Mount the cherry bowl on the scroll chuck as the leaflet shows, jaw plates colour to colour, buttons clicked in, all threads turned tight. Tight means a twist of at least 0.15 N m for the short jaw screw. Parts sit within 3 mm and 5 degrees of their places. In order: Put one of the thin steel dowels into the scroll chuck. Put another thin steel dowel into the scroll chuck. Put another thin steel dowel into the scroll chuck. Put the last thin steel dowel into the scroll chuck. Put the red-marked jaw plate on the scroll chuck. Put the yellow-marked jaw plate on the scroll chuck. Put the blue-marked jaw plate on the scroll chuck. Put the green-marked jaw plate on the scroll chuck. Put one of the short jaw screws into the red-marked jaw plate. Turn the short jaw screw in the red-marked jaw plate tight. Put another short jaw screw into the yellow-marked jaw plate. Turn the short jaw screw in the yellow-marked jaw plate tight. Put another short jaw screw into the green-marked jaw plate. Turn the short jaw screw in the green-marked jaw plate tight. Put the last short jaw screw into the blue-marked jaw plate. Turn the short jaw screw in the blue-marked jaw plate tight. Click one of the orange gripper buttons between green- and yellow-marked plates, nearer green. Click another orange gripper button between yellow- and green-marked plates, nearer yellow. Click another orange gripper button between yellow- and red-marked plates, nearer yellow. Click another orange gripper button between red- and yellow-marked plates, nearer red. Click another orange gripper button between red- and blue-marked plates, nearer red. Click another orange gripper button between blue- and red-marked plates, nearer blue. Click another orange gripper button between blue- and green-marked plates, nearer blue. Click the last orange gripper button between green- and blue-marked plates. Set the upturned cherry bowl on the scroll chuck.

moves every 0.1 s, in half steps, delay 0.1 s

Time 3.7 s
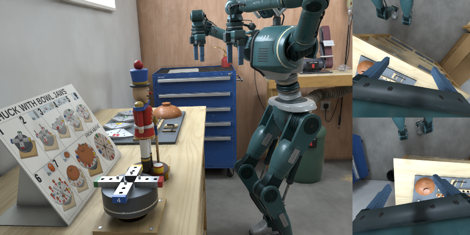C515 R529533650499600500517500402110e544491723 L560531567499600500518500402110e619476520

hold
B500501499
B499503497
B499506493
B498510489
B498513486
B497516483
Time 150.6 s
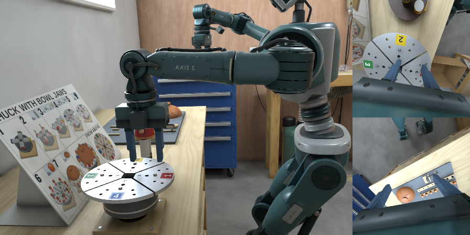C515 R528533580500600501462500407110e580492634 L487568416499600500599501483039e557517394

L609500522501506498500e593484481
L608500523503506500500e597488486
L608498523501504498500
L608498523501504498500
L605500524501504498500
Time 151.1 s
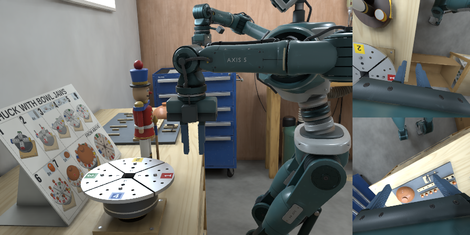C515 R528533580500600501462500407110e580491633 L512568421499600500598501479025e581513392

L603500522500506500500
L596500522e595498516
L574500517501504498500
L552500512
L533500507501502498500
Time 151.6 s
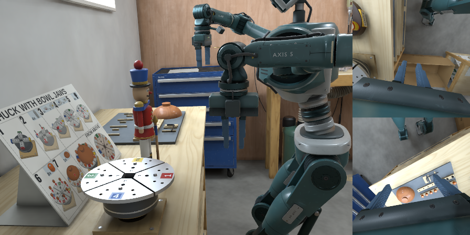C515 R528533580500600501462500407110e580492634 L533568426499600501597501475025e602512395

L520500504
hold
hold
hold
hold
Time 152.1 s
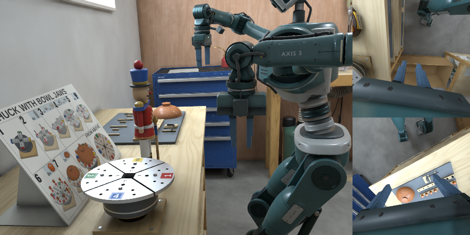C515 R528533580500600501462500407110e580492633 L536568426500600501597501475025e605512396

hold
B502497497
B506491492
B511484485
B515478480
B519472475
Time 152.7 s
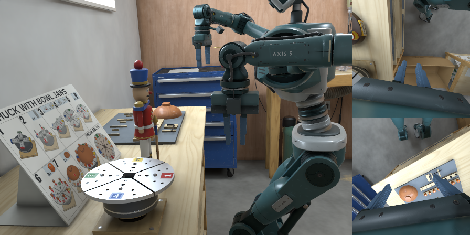C515 R529533590500600501459501409110e583492641 L531568436500600501596501471025e599512403

B521468471
B523465468
B525464467
B525463467
B525463467
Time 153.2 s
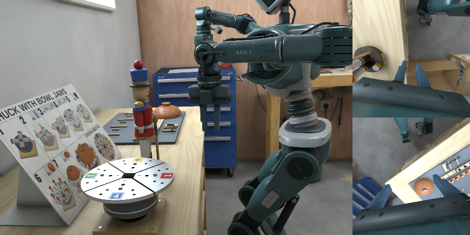C515 R534533620500600501449500414110e593492665 L519568467500600501592501461025e582512427

B523465468
B521469471
B518474475
B515479480
B511484486
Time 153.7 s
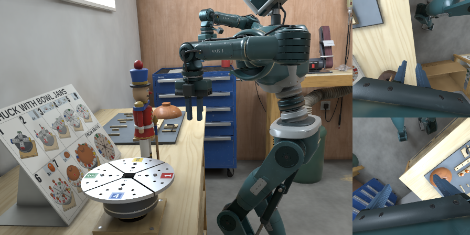C515 R541533646500600500440500420110e604492685 L511568495500600501588500452025e570512449

B506491492
hold
hold
hold
hold
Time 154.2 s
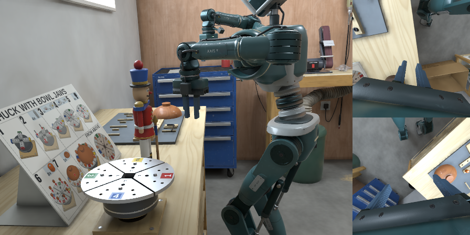C515 R542533649500600501439500421110e606492687 L510568498500600501587501450025e569512452

hold
hold
hold
L488504511
L473510524500502500500
L452520543500506500500
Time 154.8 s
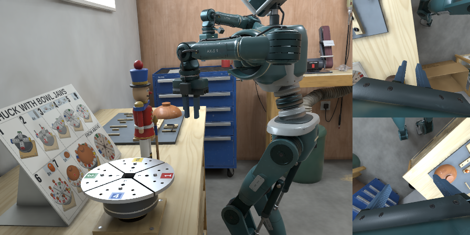C515 R543533650500600501439500421110e606492687 L508569500500600501587501450025e564512452

L436526556500508500500
L427530567500508500500e372520517
L423532569500508500500
L422532570499508502500
L422532570500508503500
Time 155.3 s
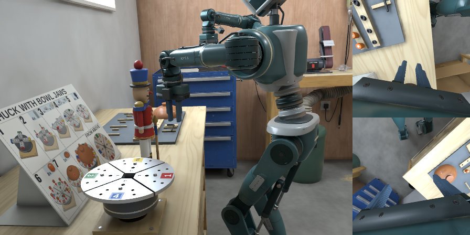C515 R542533650500600501439500421110e606491687 L491576516500600501583500445025e533515457

L423530569502506501500
L424530567502506501500
L433528559502506501500
L445526548500506503500
L466526529
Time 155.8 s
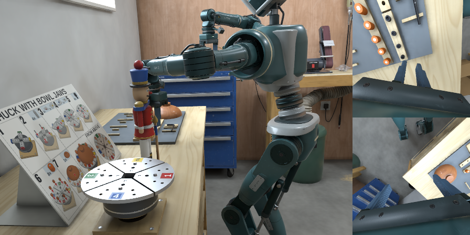C515 R542533650500600501439500421110e606492687 L472584532500600501580501440025e511522470

L484530513
L495524503500502500500
L500516500
hold
hold
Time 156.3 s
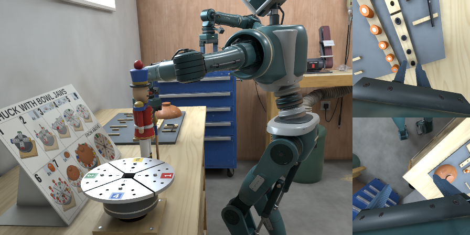C515 R542533650500600501439500421110e606492687 L469589535500600501579501438025e509523472

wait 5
L498500499
hold
hold
hold
L503512497
L505522494
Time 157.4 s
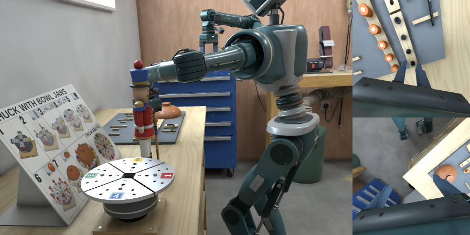C515 R542533650500600501439500421110e606492687 L468590535499600501579501438025e509523472

L505522494
L503514497
L500508500
hold
hold
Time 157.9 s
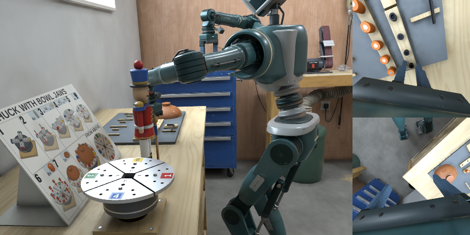C515 R542533650500600501439500421110e606492687 L469594534499600501579501438025e509523472

L500500500500500500475
hold
hold
hold
hold
hold
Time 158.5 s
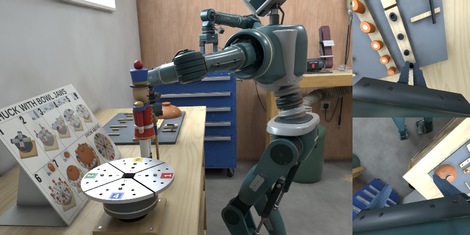C515 R542533650500600501439500421110e606492687 L469594534499600501579501438011e509523472

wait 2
L500482500
L500464500
L503452500
L510450498500498500500
L527452496500496500500
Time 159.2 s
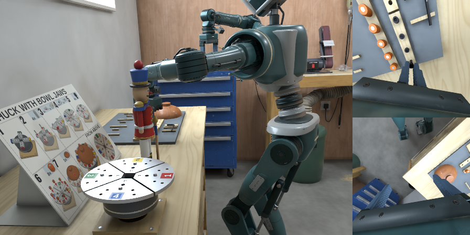C515 R542533650500600501439500421110e606492687 L470585534499600501579501439011e511522471

L545458493500496500500
L569454489500494500500
L587448486498492499500
L594446484498490499500e549490465
L592448485498490499500e549496468
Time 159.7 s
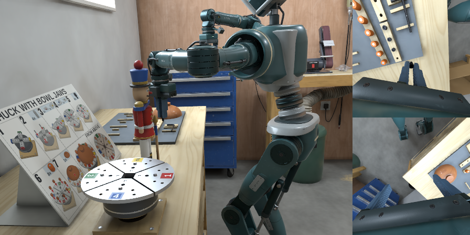C515 R543533650500600501439500421110e606492687 L488572531499600500583501444011e521518463

L575458487501492498500
L557468490501494498500
L535480495
L520490498498498499500
L508496499
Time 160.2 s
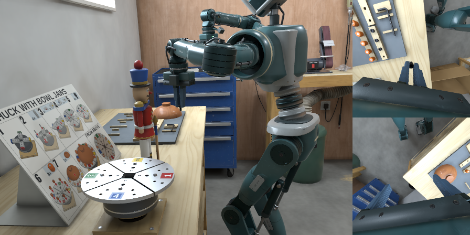C515 R542533650500600501439500421110e606492687 L501565529499600501585501448011e528517459

hold
hold
hold
B499502503
B498505514
B497511528
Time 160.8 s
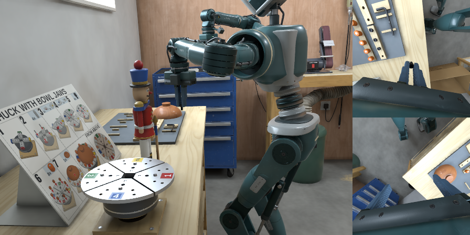C515 R541533648500600500440500420110e604492686 L502565527499600500586501449011e529517457

B495517544
B493522556
B492525566
B491528572
B490529575
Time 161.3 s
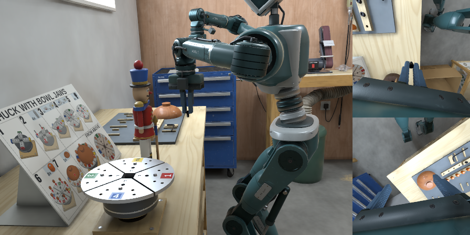C515 R522533622500600500458500409110e576492672 L509565495499600500595501468011e550517432

B490529575
B491527572
B492525565
B493521555
B495516542
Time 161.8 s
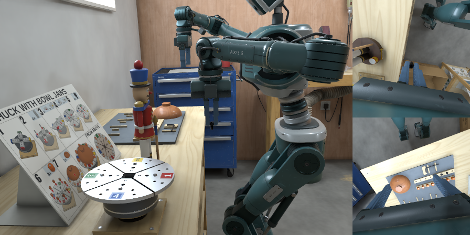C515 R508533585500600501481501402110e548492648 L525565459499600500600501492011e581517409

B497510528
B499505513
hold
hold
hold
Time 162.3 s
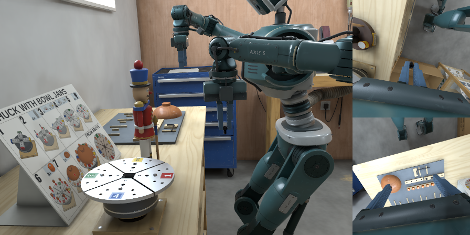C515 R506533578500600501486500401110e543492642 L530565453499600500600501497011e588517405

hold
hold
L486500489500492500500
L472500474500480500500
L450500454500466500500
L433500440500454500500
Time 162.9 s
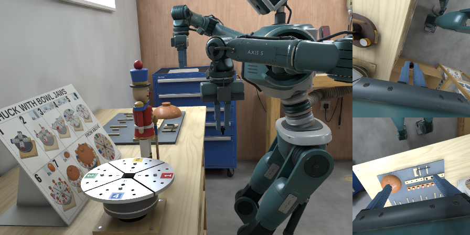C515 R506533578499600500486500401110e543492642 L526565449499600500600501506011e586517405

L422498428500448500500
L419498426499444502500
L417498424499444502500
L416498426499444502500
L416498426499444502500
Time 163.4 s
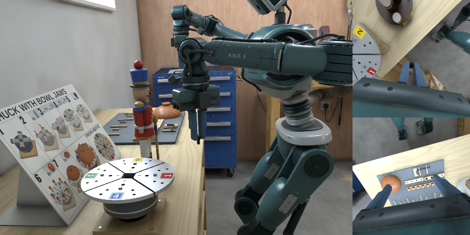C515 R506533578499600500486500401110e543492642 L506564430500600501586500551011e575519405

L417498424497444500500
L419498426497444500500
L419498429499446502500
L431500439499454502500
L447504451499464502500
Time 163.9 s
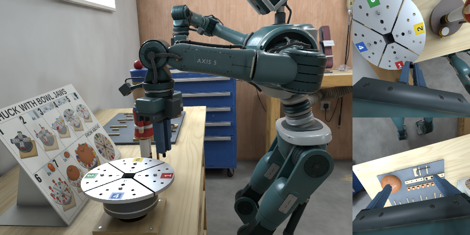C515 R506533578499600500486500401110e543492642 L485564412500600501551500586011e558522409

L466514469499478502500
L481522485499488502500
L494522495
L498516499
hold
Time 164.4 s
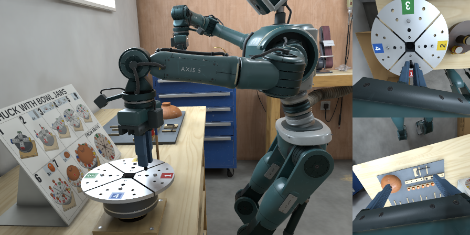C515 R506533578499600500486500401110e543492642 L479568406499600500538500593011e553524410

L500502500
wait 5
L499500502
hold
hold
hold
L502502501
L503504500
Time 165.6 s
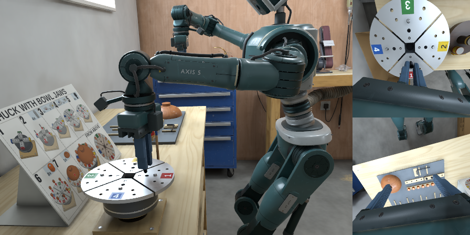C515 R506533578499600500486500401110e543492642 L479569406499600500538500592011e553524410

L503504497
L503504497
L501506498
L500510500
L500512500
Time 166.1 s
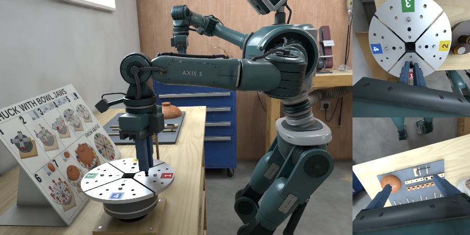C515 R506533578499600500486500401110e543492642 L479570406499600500538500592011e554524410

L500512500
L500510500
L500508500
hold
hold
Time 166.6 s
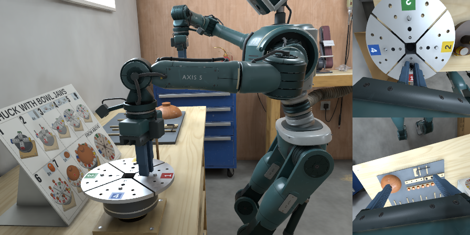C515 R506533578499600500486500401110e543492642 L479573405499600500538501593011e554524410

L500502503500546500500
L500500503500590500500e501496498
L500500503500614500500
L500500503501616498500
L500500503501616498500
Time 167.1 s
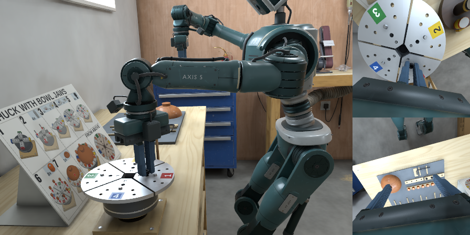C515 R506533578499600500486500401110e543492642 L479573405499600500589501545011e554524410

L500500503500616500500
L500500503500616500500
L500500503500616500500e500494497
L500500503501616498500
L500500503501618498500
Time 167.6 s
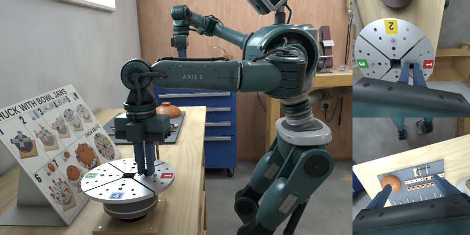C515 R506533578500600500486500401110e543492642 L479573405499600500585501448011e554523410

L500500503500616500500
L500500503500616500500
L500498503501616498500
L500498503501616498500
L500498503500616500500
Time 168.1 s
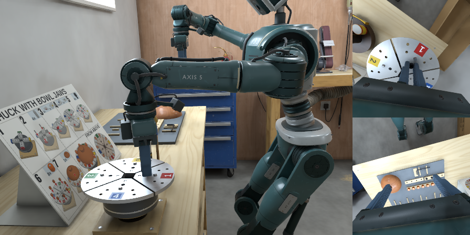C515 R506533578500600500486500401110e543492642 L479573405499600500489500401011e554524410

L500498503500616500500
L500498503500616500500
L500498503500618500500e501496498
L500498503500616500500
L500498503500616500500
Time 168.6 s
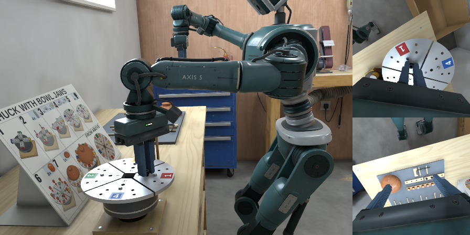C515 R506533578499600500486500401110e543492642 L479573405499600500414499449011e554524410

L500498503500616500500
L499498502500616500500
L499498502500614500500
L499498502500616500500e498496499
L499498502500616500500
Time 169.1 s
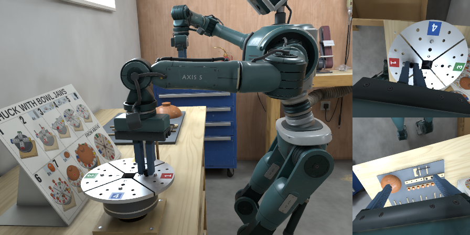C515 R506533578499600500486500401110e543492642 L479573406499600500412500547011e554524410

L499498502500612500500
L499498502500592500500
L497498503500568500510
L497498503500538500507
hold
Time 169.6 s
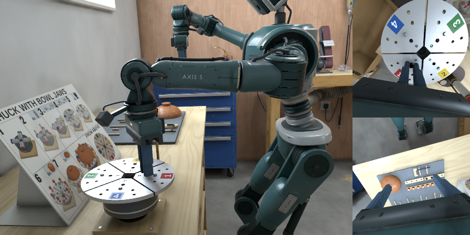C515 R506533578499600500486500401110e543492642 L479573405499600499464500593011e554524410

hold
hold
hold
hold
hold
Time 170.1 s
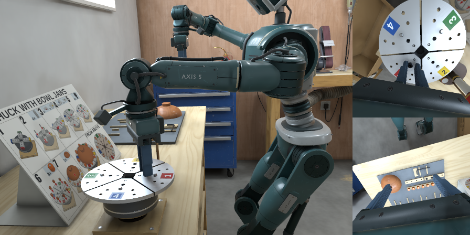C515 R506533578499600500486500401110e543492642 L479572406499600499465500594018e554524410

L501500498500492500500
L500500500500454500500
L500500500500412500500
L500500500500388500500
L500498500500382500500e501496498
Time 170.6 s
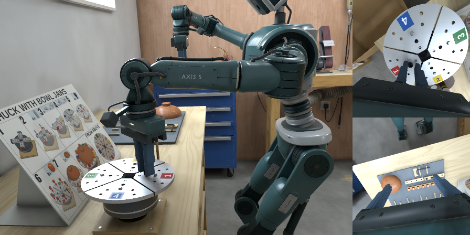C515 R506533578499600500486500401110e543492642 L479572406499600500423500564018e554524410

L500500500500382500500
L498500499500384500500
L500500500500384500500
L500500500500382500500
L501500498500382500500
